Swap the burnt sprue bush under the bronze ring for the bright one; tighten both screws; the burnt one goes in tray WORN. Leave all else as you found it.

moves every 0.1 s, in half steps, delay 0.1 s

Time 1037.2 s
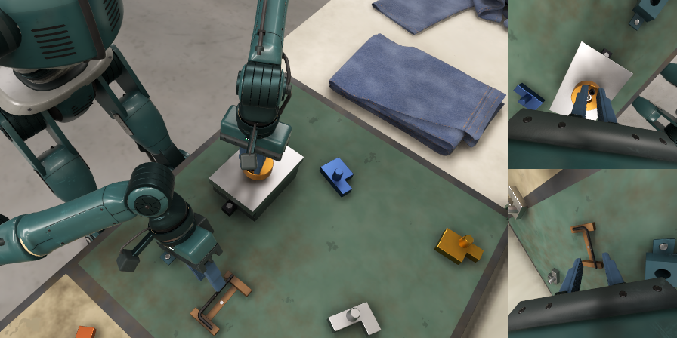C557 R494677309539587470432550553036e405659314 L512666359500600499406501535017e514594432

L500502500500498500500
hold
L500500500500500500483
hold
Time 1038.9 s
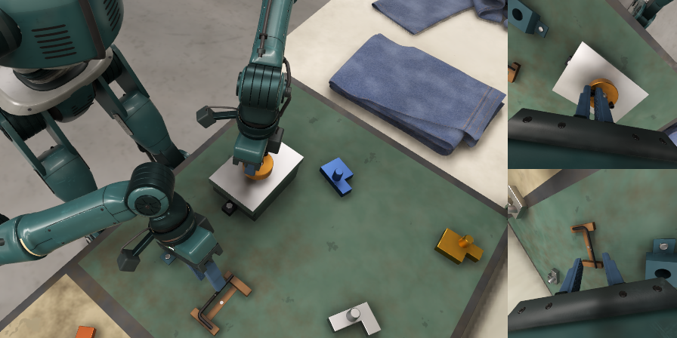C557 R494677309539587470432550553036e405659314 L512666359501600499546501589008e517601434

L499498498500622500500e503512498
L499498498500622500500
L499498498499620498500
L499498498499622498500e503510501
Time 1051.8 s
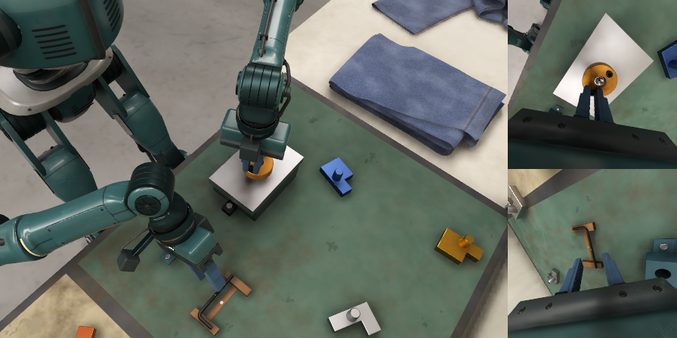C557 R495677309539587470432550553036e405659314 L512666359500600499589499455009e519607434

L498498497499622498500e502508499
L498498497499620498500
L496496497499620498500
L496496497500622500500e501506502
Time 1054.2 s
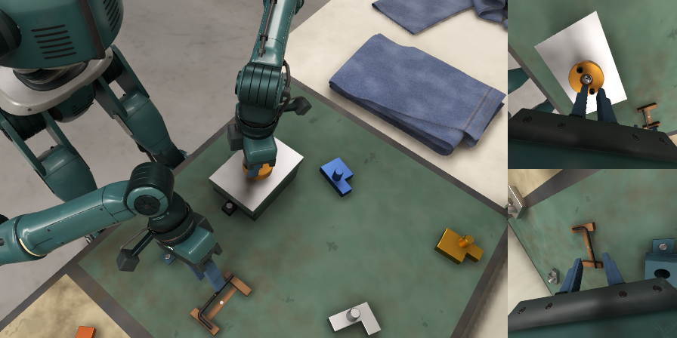C557 R494677309540587470432550553036e405659314 L512666359500600499544499410017e519609434

L500500500500380500500
L500500500498380501500e497486499
L500500500498378501500
L500498500501378502500
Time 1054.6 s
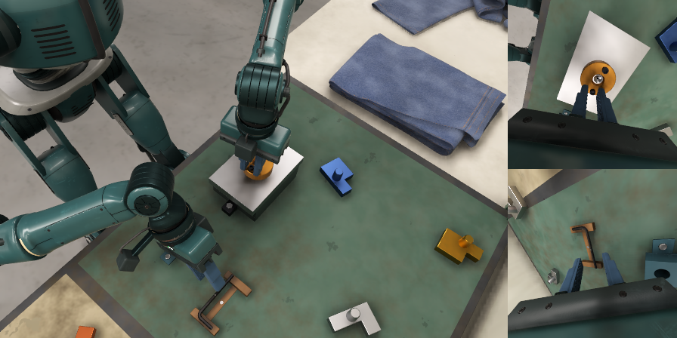C557 R494678309539587470432550553036e405659314 L512666359501600498599499490017e519606434

L498500501501378502500e495488496
L500502500500380500500
L500500500498380501500e496484500
L500500500498378501500
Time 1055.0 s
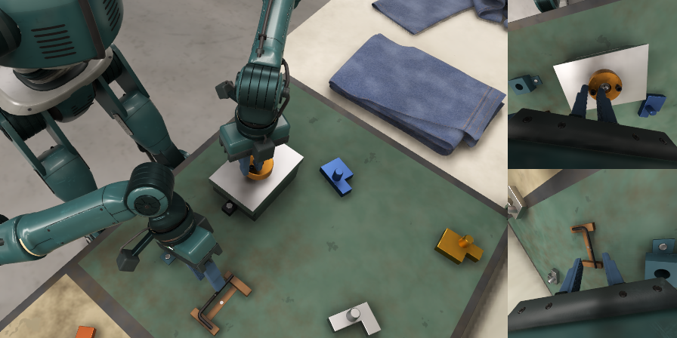C557 R494678309539587470432550553036e405659314 L512666359501600499570500571017e518603434

L500500500498378501500
L500500500500380500500e495484498
L500500500501380502500
L500500500499378503500e492478498
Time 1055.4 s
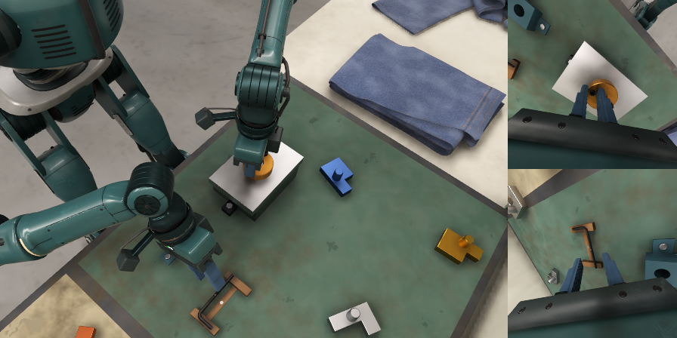C557 R494677309540587470432550553036e405659314 L511666359501600499499501600017e517600433

L501500502498378501500
L500498500500378500500
L500500500500380500500
L500500500500388500483e491482496
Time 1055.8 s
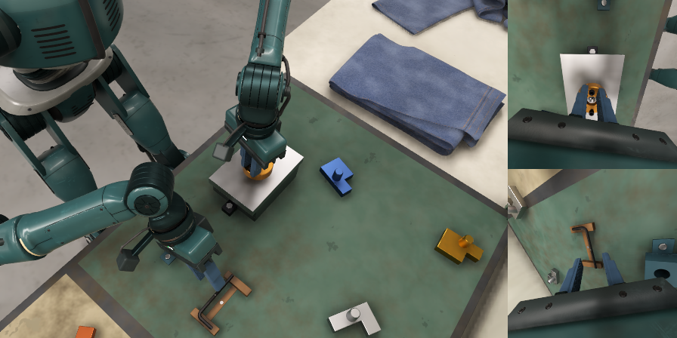C557 R494678309539587470432550553036e405659314 L512666359500600499415501552017e515597433

L500500500500430500500
L500500500500474500500
hold
hold
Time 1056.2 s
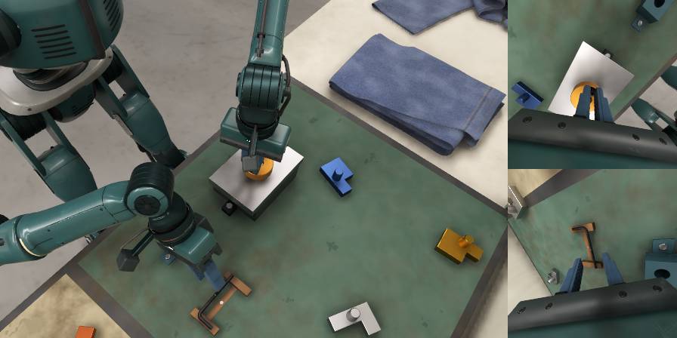C557 R494678309539587470432550553036e405659314 L512666359501600499406501533009e514595432

hold
L498500501500550500500
L498500501500600500500e508514502
L497500499500620500500
L499500498500624500500
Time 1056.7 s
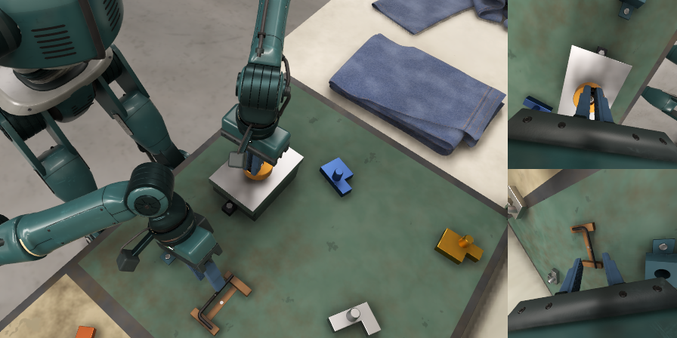C557 R494677309540587470432550553036e405659314 L512666359501600499439501579009e516598433

L499500498500622500500e507520501
L499500498500620500500
L499500498500620500500e504514500
L499500498500622500500
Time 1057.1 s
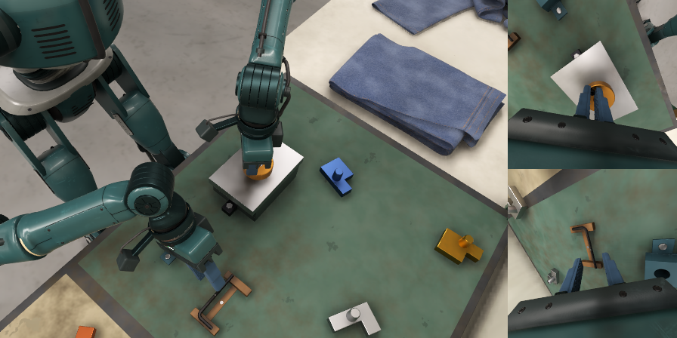C557 R494678309539587470432550553036e405659314 L512666359501600499513501599009e517601434

L499498498500622500500
L499498498500622500500e504512503
L499498498499622498500
L499498498499622498500
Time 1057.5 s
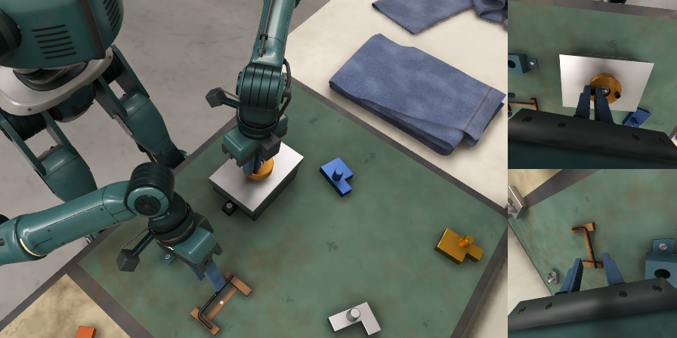C557 R494678309539587470432550553036e405659314 L512666359500600499586500551009e518605434

L499498498500622500500e503510501
L499498498502620499500
L499498498499620498500
L499498498499620498500e503508501
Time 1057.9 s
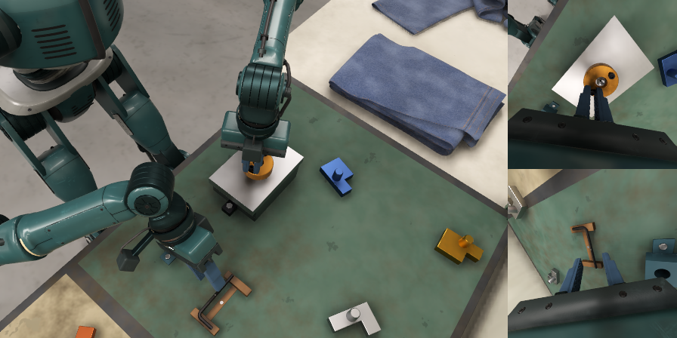C557 R494677309539587470432550553036e405659314 L512666359501600499589499454009e519607434

L499498498500622500500
L499498498500622500500
L499498498500620500500e501506502
L499498498499620498500
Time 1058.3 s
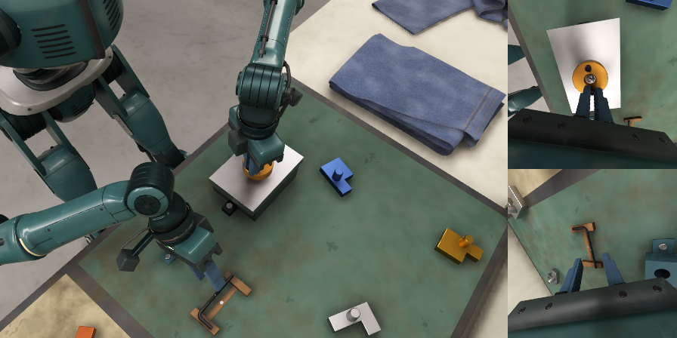C557 R494678309539587470432550553036e405659314 L512666359500600499531499405008e519609434

L497498499499622498500
L497498499500622500500e501506497
L497498499500622500500
L497498499500622500500
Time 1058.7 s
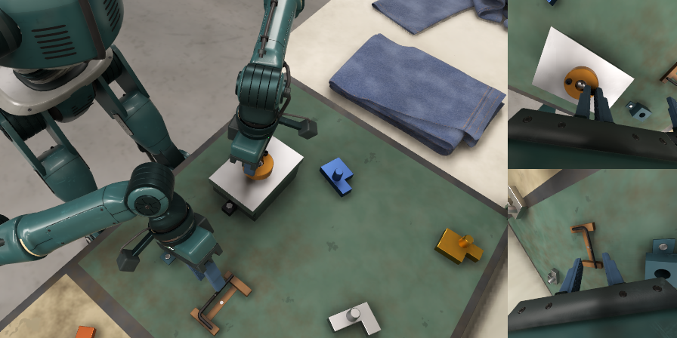C557 R494677309539587470432550553036e405659314 L512666359501600499436500423008e520611434

L499498498500622500500e501506502
L499496498500614500510
L499496498500572500508
hold
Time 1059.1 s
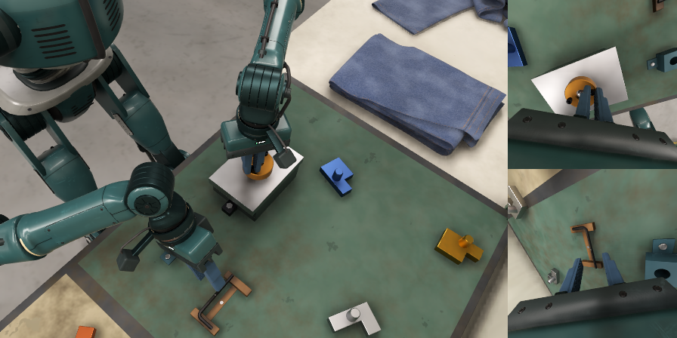C557 R494677309539587470432550553036e405659314 L512666359500600499401500485014e520612434

L500502500500504500500
L500502500500492500500
L500500500500450500500
L500500500500404500500e498490501
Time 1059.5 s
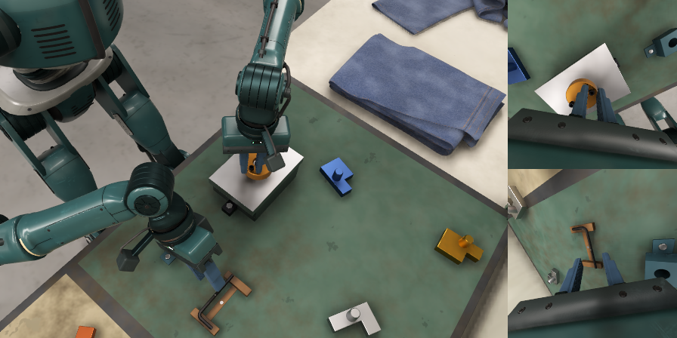C557 R494678309539587470432550553036e405659314 L512666359500600499401500483016e520612434

L500500500500384500500
L500500500498380501500
L500500500498378501500e500490504
L501500502500378500500
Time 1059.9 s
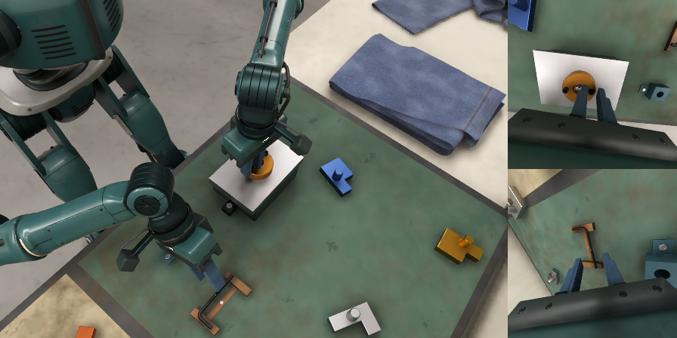C557 R494677309539587470432550553036e405659314 L512666359500600498458499409016e520611434

L500498500501380502500
L500500500499380503500e498488501
L500502500498378501500
L500500500500378500500
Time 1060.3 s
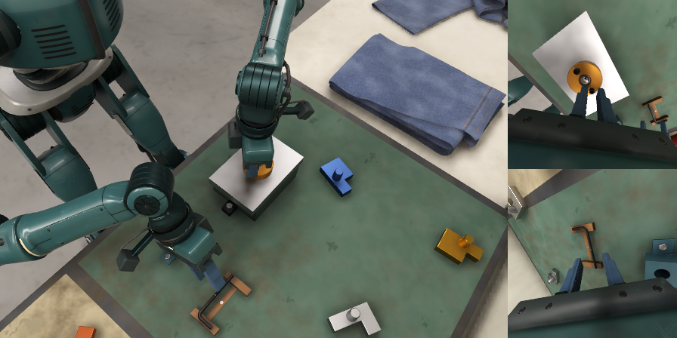C557 R494677309539587470432550553036e405659314 L512666359501600498545498410016e519608434

L500500500501380502500e496490497
L500500500501380502500
L500500500500380500500
L500500500498378501500e497486499
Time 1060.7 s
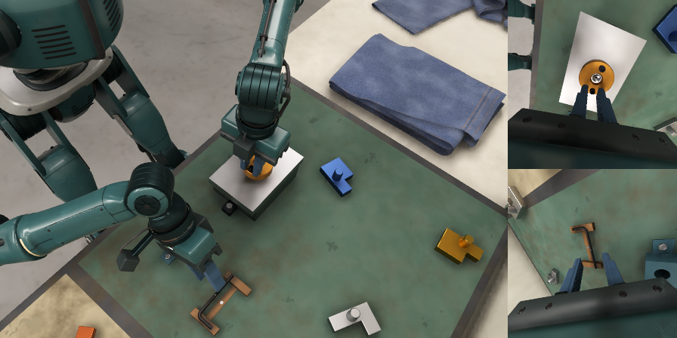C557 R494678309539587470432550553036e405659314 L512666359501600499598499479016e519607434

L500500500498380501500
L500500500500378500500
L498500501501378502500e495486498
L501500502499380503500
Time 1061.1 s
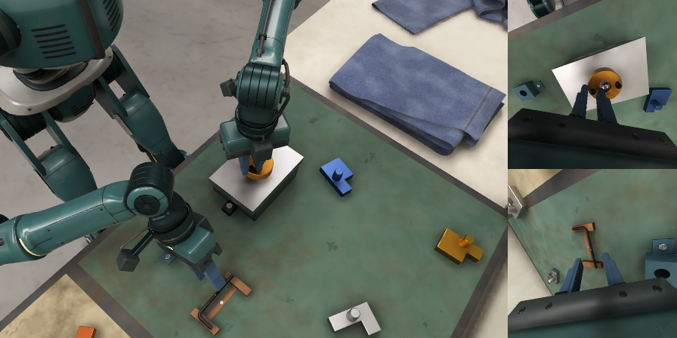C557 R494678309539587470432550553036e405659314 L511666359501600499578500563016e518604433

L500500500498380501500
L500500500500380500500e495484498
L500500500500378500500
L500500500498378501500e493478499
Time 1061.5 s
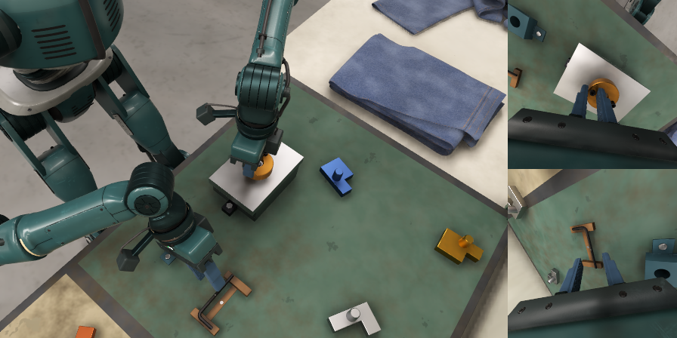C557 R494677309540587470432550553036e405659314 L511666359501600499499501600016e517601433

L501500502498378501500
L500498500500378500500
L500500500501380502500e491484496
L500500500498388501483
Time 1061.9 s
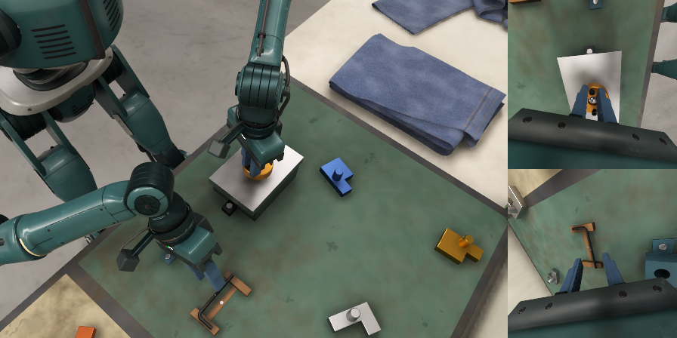C557 R494678309539587470432550553036e405659314 L512666359500600499421501562016e515597433

L500500500498428501500
hold
hold
hold
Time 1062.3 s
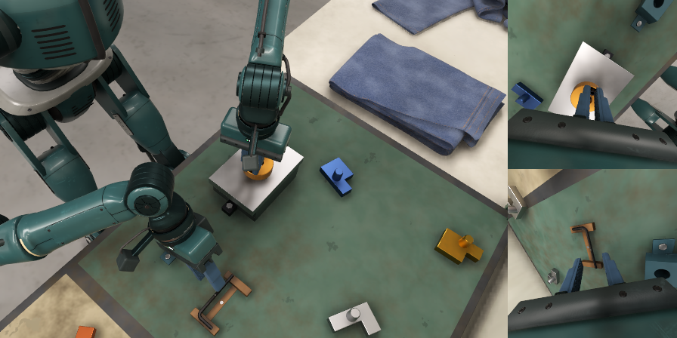C557 R494677309539587470432550553036e405659314 L512666359500600498406501534009e515596433

hold
L498500501502550499500
L498500501502600499500e506514499
L498500501500618500500
L500500500500620500500e508516502
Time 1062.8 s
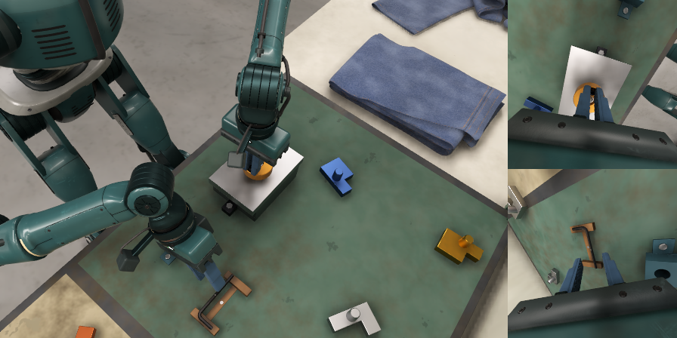C557 R494677309540587470432550553036e405659314 L512666359501600499431501573009e516598433

L500500500500622500500
L499500498500622500500
L499500498500620500500e504514500
L499498498500622500500
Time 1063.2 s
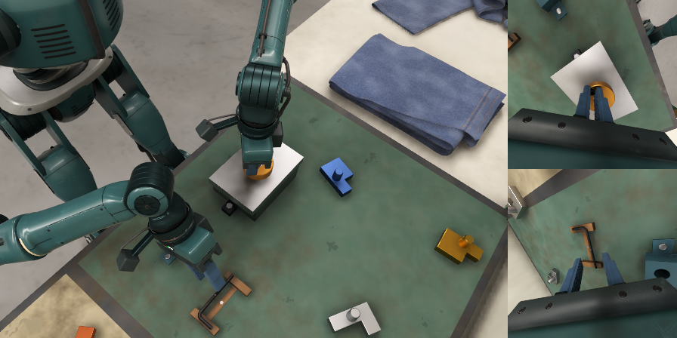C557 R494678309539587470432550553036e405659315 L512666359500600499513501599009e518602434

L499498498499622498500
L499498498499620498500e504512503
L499498498500620500500
L499498498502622499500e502510499
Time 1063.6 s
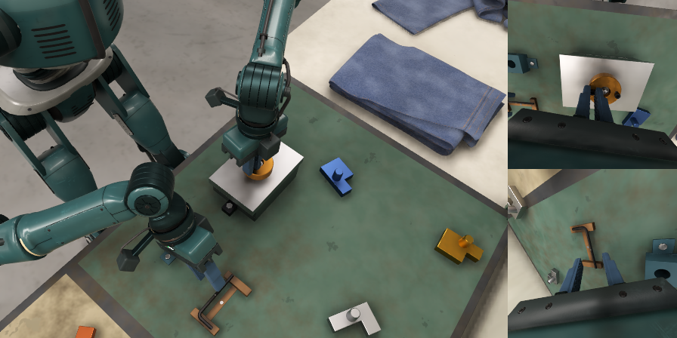C557 R494678309539587470432550553036e405659314 L512666359500600499586500551009e519605434

L499498498499622498500
L499498498499622498500e502508499
L498498497500622500500
L498498497500622500500
